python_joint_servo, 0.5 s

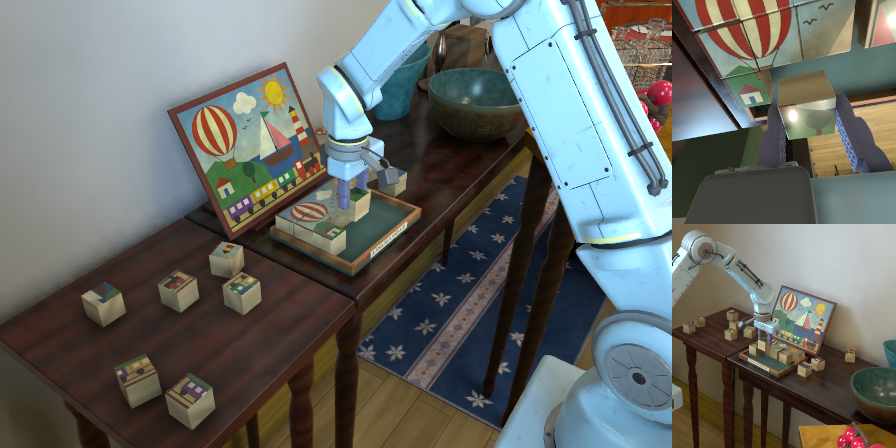R joints 17 35 -1 102 -13 50 -30, 549 -155 89, 0 0 -100, -3 -100 0, 38. Torso joints 540. Base. Camera 104 513 595, 47 -68 -57, -82 -58 1
arm.servo_j([0.294, 0.612, -0.017, 1.778, -0.220, 0.880, -0.520])
arm.gripper.move(0.038)
torso.move(0.540)
base.move(0.000, 0.000, 0.000)

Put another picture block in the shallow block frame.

arm.servo_j([0.289, 0.686, -0.015, 1.797, -0.187, 0.770, -0.482])
arm.gripper.move(0.000)
